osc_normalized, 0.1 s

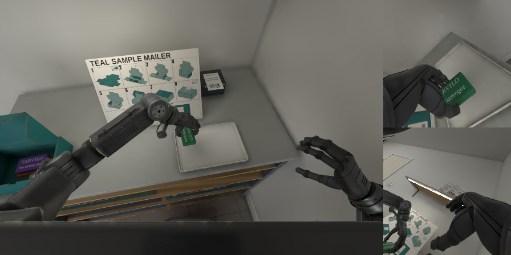R 266 -253 284, 61 67 -43, 34 28 90, 71, tips 12 -3 104, 18 80 105, 3 81 105, -11 81 102, -23 81 89. L 456 15 77, -1 0 -100, -22 98 0, 47, tips 12 -9 104, 18 -68 105, 3 -69 105, -10 -69 102, -23 -64 91. Base. Head 0 57. Camera 121 -1 647, 54 0 -84, 0 -100 0

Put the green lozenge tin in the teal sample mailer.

[0.000, 0.000, 0.000, 0.000, 0.000, 0.000, -0.75, 0.000, 0.000, 0.000, 0.000, 0.000, 0.000, 0.000, 0.000, 0.000, 0.000, 0.000, 0.000, 0.000, 0.000, 0.000, -0.006, 0.025, 0.012, 0.000, 0.000, 0.125, 0.20, 0.000, 0.000, 0.000, 0.000, 0.000, 0.000, 0.000, 0.000, 0.000, 0.000, 0.000, 0.000, 0.000, 0.000, 0.000, 0.000, 0.000, 0.000, 0.000, 0.000]
